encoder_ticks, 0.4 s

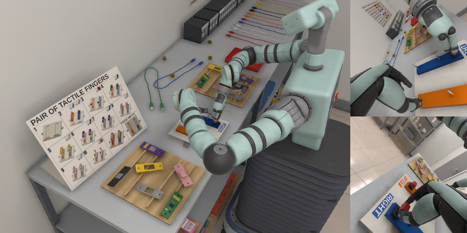R joints 73 21 -61 111 85 -80 29, 348 133 904, 5 3 -100, 0 100 3, 6, tips 14 27 104, 13 54 105, 6 38 53. L joints 51 86 -39 120 117 -63 1, 447 238 951, 0 -1 -100, -50 87 -1, 17, tips 13 -19 105, 13 -60 106, 5 -36 62. Torso joints 210. Base. Camera 17 1109 1847, 35 -64 -68, -87 -49 1
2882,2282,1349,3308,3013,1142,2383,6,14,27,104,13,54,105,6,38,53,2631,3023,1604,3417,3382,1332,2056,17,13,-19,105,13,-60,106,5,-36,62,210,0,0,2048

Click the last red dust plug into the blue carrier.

2876,2282,1343,3308,3002,1146,2374,0,14,42,99,15,40,99,6,38,53,2631,3023,1604,3416,3382,1332,2056,17,13,-18,105,13,-61,106,5,-37,62,210,0,0,2048
